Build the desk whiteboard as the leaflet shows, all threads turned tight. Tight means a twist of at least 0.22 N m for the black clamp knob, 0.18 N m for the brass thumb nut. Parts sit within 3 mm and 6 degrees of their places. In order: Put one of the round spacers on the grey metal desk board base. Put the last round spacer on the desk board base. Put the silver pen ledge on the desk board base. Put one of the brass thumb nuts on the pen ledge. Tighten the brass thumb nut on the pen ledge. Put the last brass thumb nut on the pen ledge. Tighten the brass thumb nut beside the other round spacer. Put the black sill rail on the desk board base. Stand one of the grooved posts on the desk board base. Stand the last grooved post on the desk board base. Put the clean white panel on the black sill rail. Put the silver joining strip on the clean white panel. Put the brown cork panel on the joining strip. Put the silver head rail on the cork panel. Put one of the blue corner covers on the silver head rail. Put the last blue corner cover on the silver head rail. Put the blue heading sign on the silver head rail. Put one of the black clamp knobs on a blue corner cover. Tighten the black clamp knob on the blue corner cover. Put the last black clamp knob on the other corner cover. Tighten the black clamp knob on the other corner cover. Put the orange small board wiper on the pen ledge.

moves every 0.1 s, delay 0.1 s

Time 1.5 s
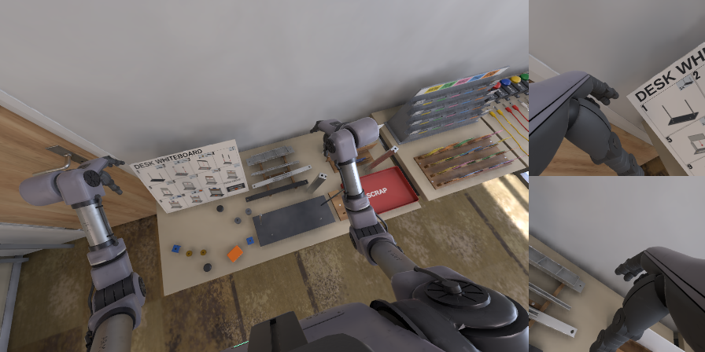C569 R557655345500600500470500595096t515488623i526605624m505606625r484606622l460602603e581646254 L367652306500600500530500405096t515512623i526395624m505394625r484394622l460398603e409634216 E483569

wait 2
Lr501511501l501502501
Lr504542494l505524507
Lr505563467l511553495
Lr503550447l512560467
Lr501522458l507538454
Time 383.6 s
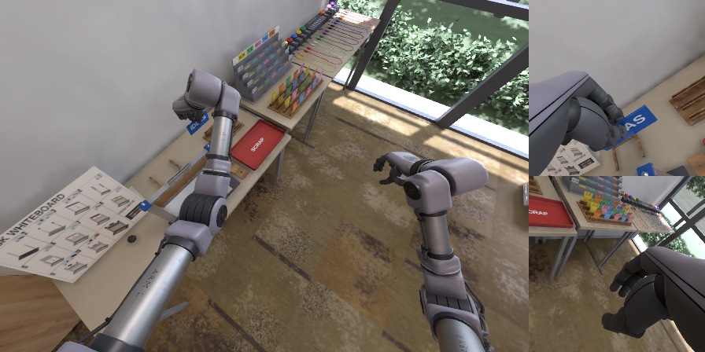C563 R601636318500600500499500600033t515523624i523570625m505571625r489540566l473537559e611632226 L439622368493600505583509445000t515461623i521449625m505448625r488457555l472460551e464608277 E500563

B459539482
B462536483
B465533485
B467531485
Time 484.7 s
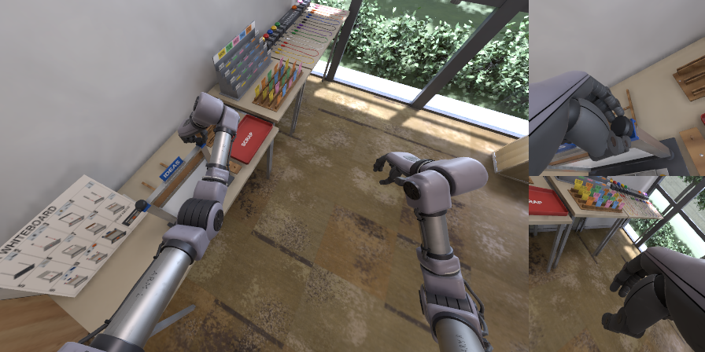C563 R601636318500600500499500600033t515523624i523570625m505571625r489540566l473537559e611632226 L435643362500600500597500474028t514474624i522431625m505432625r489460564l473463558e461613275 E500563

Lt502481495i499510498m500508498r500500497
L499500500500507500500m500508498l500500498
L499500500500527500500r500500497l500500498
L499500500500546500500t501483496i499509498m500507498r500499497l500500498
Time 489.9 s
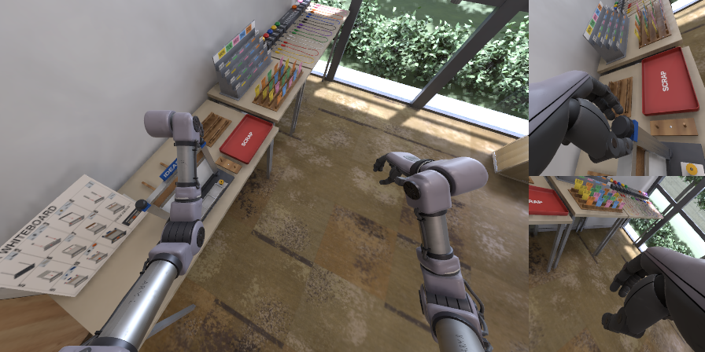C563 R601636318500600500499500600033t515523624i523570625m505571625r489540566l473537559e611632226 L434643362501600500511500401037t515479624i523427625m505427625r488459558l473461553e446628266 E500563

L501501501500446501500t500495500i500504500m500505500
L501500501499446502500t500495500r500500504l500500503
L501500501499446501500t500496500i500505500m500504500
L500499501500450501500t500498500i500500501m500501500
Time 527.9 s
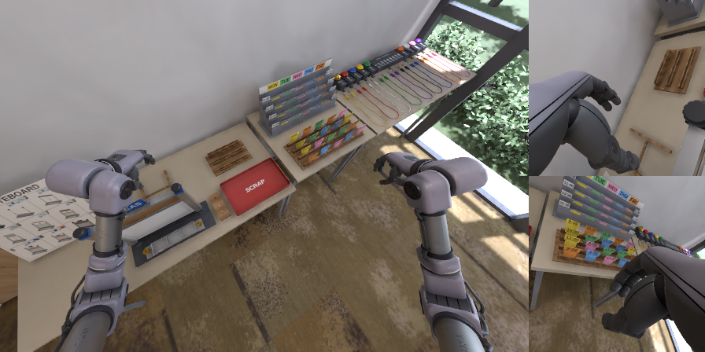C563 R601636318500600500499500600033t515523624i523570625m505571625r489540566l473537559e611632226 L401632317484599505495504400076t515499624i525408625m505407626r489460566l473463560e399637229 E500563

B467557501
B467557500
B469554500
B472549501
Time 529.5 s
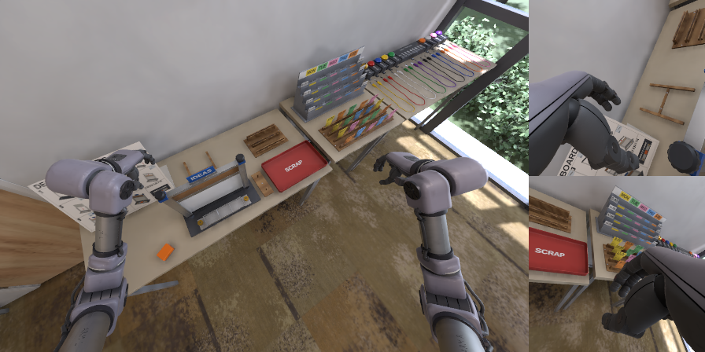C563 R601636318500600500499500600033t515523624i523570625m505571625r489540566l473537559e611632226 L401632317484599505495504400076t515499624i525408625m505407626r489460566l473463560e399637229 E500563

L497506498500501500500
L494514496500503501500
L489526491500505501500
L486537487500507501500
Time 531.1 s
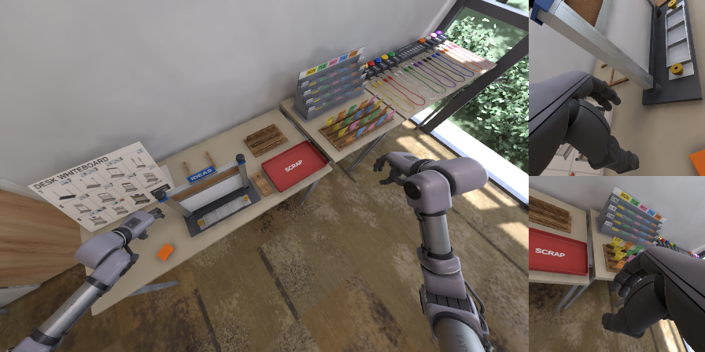C563 R601636318500600500499500600033t515523624i523570625m505571625r489540566l473537559e611632226 L388686282480597511458501409076t515499624i525408625m505407626r489460566l473463560e374612180 E500563

L504529462499506501500
L503526465500505501500
L502521473500504501500
L501513484
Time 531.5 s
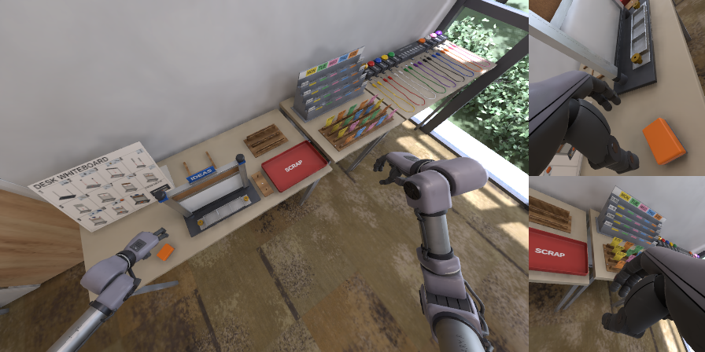C563 R601636318500600500499500600033t515523624i523570625m505571625r489540566l473537559e611632226 L389699266479597512450500413076t515499624i525408625m505407626r489460566l473463560e378612169 E500563

L500506494500501500500
hold
L500499500
hold
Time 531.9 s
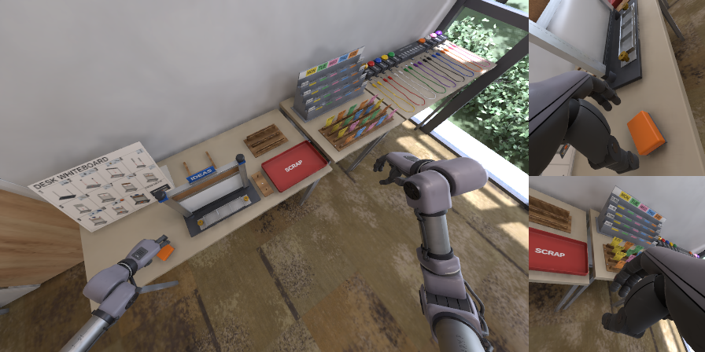C563 R601636318500600500499500600033t515523624i523570625m505571625r489540566l473537559e611632226 L389703262479597513448500414076t515499624i525408625m505407626r489460566l473463560e380613167 E500563

L500500500
hold
L500501500
L500508500
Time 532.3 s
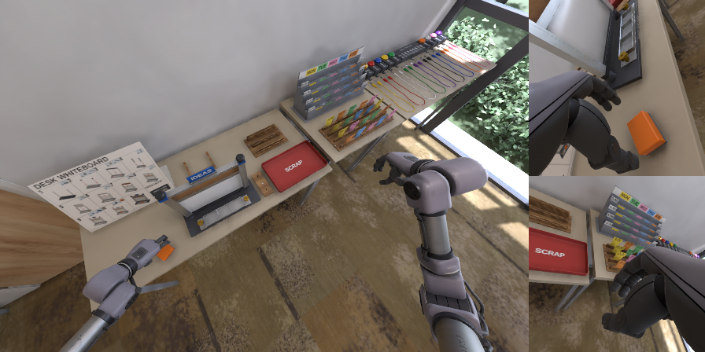C563 R601636318500600500499500600033t515523624i523570625m505571625r489540566l473537559e611632226 L389703262479597513448500414076t515499624i525408625m505407626r489460566l473463560e380613167 E500563

L500516499
L501521499
L501524499
L501520500
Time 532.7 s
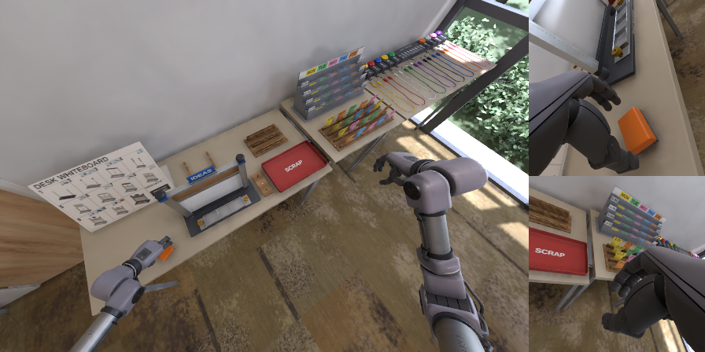C563 R601636318500600500499500600033t515523624i523570625m505571625r489540566l473537559e611632226 L389712261479597513448500414076t515499624i525408625m505407626r489460566l473463560e388622166 E500563

L500513500
L500506500
L500502500
hold
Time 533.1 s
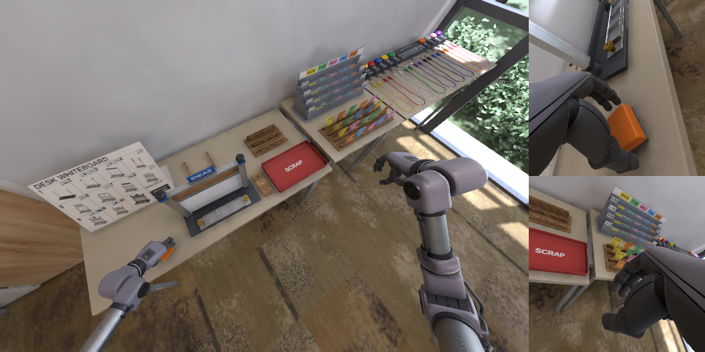C563 R601636318500600500499500600033t515523624i523570625m505571625r489540566l473537559e611632226 L389715261479597513448500414076t515499624i525408625m505407626r489460566l473463560e391626166 E500563

Lt500497500i500502500m500501500
Lt500494500i500505500m500505500
Lt500494500
Lt500494500i500505500m500505500
Lt500495500i500505500m500505500
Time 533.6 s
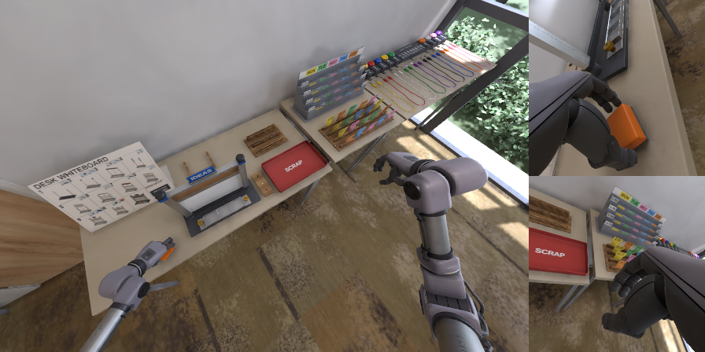C563 R601636318500600500499500600033t515523624i523570625m505571625r489540566l473537559e611632226 L390715261479597513448500414066t515493624i524412625m505412626r489460566l473463560e391626167 E500563

Lt500495500i500505500m500505500
Lt500495500i500505500m500505500
Lt500501500i500501500m500505500
Lt500496500i500502500m500502499
Lt501483498i499507499m500506498r500500498l500500498
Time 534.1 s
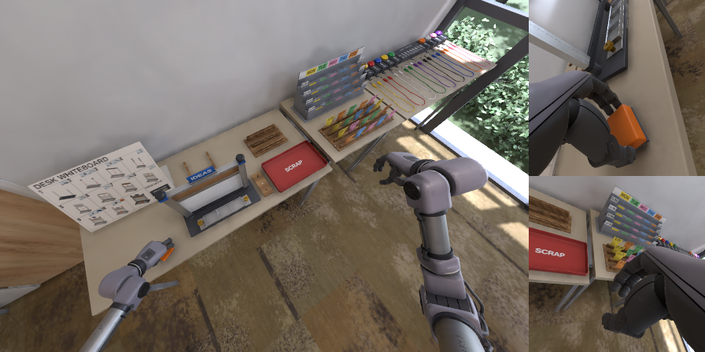C563 R601636318500600500499500600033t515523624i523570625m505571625r489540566l473537559e611632226 L390715261479597513448500414058t515490624i524417625m505418626r489460566l473463560e391626167 E500563

Lt502472496i499513499m500511498r500500497l500500497
Lt502470494i499514498m500513497r500500497
Lt503470494i499516498m500516497r500500497l500500497
L500497500r500500497
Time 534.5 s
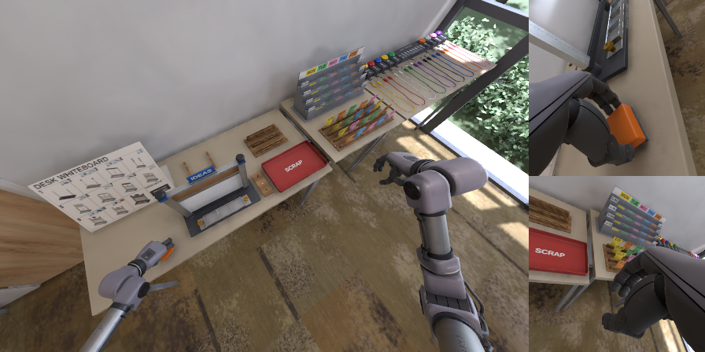C563 R601636318500600500499500600033t515523624i523570625m505571625r489540566l473537559e611632226 L389715261479597513448500414054t514487624i524418625m505417625r489460563l473463557e391626167 E500563

L500492500r500500497l500500498
L499486500r500500497l500500498
L499482500
L500483500r500499497l500499498
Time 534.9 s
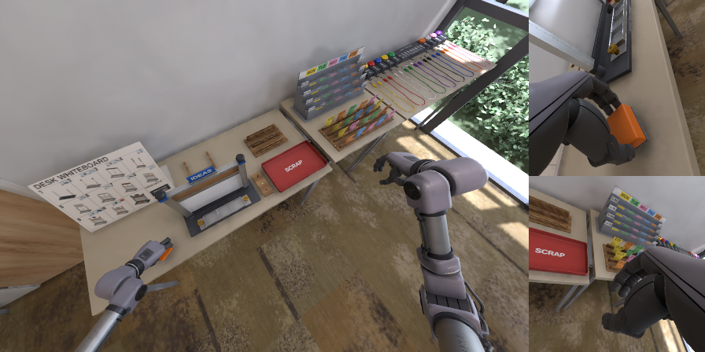C563 R601636318500600500499500600033t515523624i523570625m505571625r489540566l473537559e611632226 L389711261479597513448500414054t515487624i524418625m505418625r489460559l473463554e388623166 E500563

L500488500
L500494500
Lr500499499l500499499
hold
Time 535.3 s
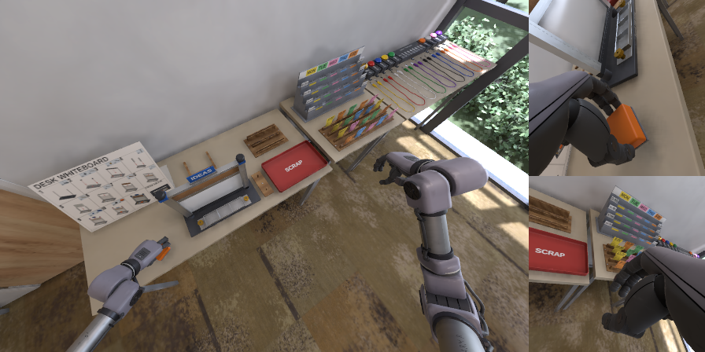C563 R601636318500600500499500600033t515523624i523570625m505571625r489540566l473537559e611632226 L389706261479597513449500414054t515487624i524418625m505418625r488459557l473462552e383617166 E500563

hold
Lr500499499l500499499
hold
L501500501
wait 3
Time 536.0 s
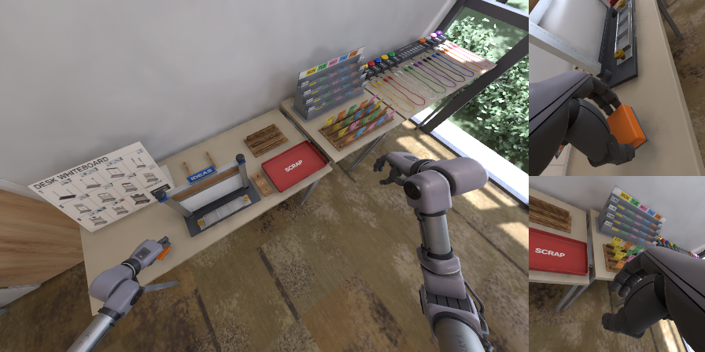C563 R601636318500600500499500600033t515523624i523570625m505571625r489540566l473537559e611632226 L390706262479597513448500414054t515487624i524418625m505418625r488457555l472460551e384618166 E500563

L505498504500501500500
L513494509500503500500
L523489518500505500500
L532485524499507500500
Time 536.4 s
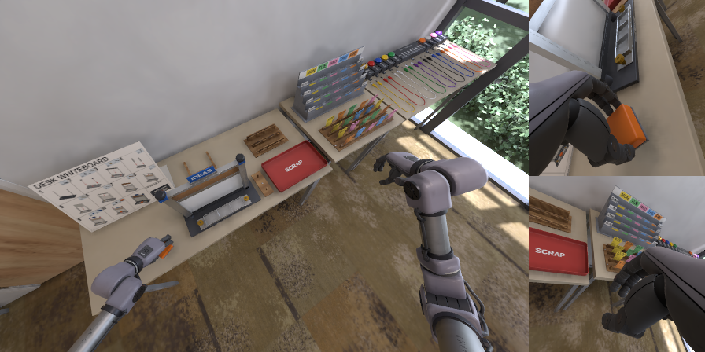C563 R600636318500600500499500600033t515523624i523570625m505571625r489540566l473537559e611632226 L395704266480597514445500417054t515487624i524418625m505418625r488457555l472460551e386621167 E500563

L537483528499509500500
L538483529500509499500
L538485529500509499500
L540489530500509500500
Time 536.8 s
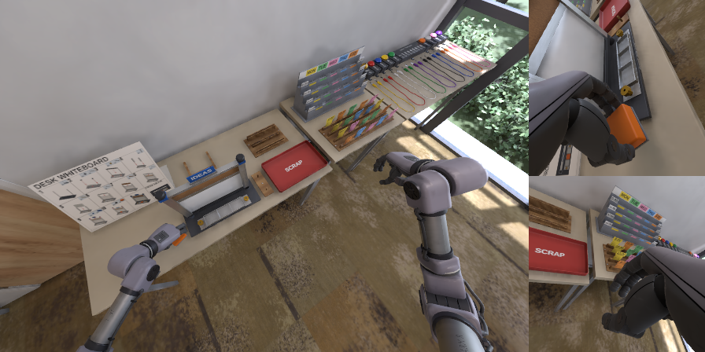C563 R601636318500600500499500600033t515523624i523570625m505571625r489540566l473537559e611632226 L409697277481597515436500424054t515487624i524418625m505418625r488457555l472460551e394632172 E500563

L541494531500510500500
L541498531500510499500
L540503531500509499500
L540507530500509500500
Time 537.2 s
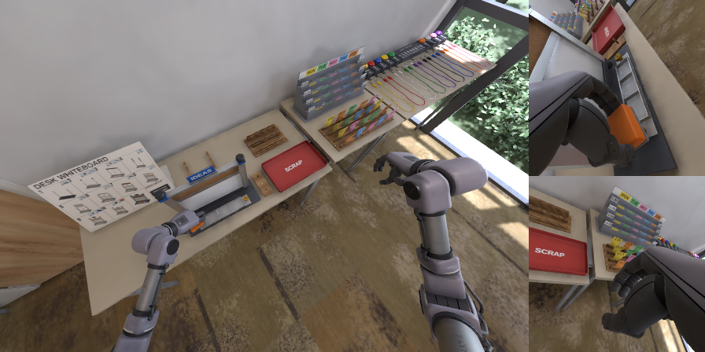C563 R600636318500600500499500600033t515523624i523570625m505571625r489540566l473537559e611632226 L430696292485597518424500435054t515487624i524418625m505418625r488457555l472460551e423652190 E500563

L540510529499509500500
L540512529499509499500
L535511526500508499500
L528511521500507500500
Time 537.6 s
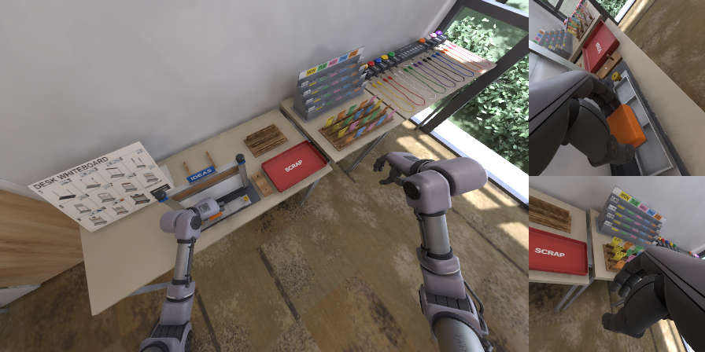C563 R601636318500600500500500600033t515523624i523570625m505571625r489540566l473537559e611632226 L445700304488597519416500445054t515487624i524418625m505418625r488457555l472460551e439655202 E500563

L517512512500504500500
L508512506500502500500
L502508501
L500502500
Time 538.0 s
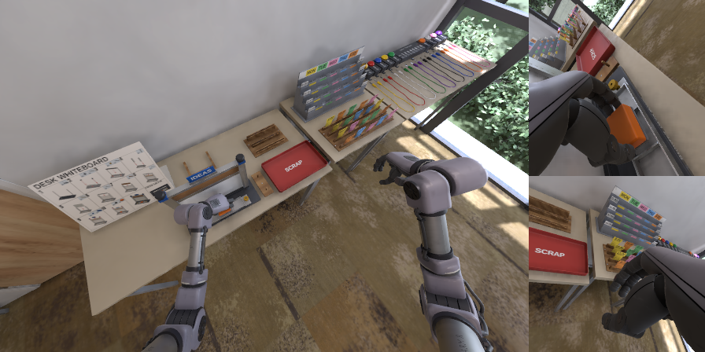C563 R601636318500600500499500600033t515523624i523570625m505571625r489540566l473537559e611632226 L452705309489597520413500450054t515487624i524418625m505418625r488457555l472460551e447655211 E500563

hold
hold
L499503499
L499507499501499499500
L500509499
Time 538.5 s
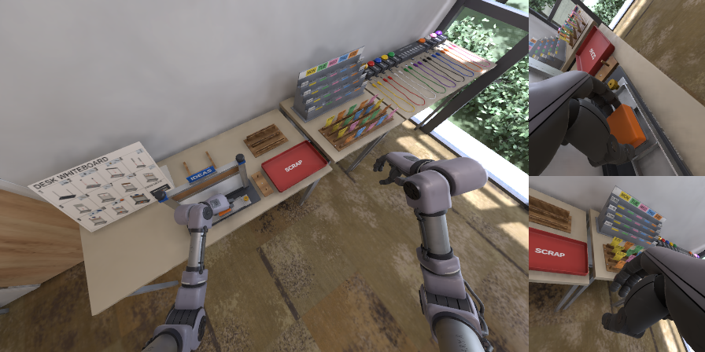C563 R601636318500600500499500600033t515523624i523570625m505571625r489540566l473537559e611632226 L452706308489597520413500450054t515487624i524418625m505418625r488457555l472460551e447655210 E500563

L500510499
L500509500
L500507500
L500504500
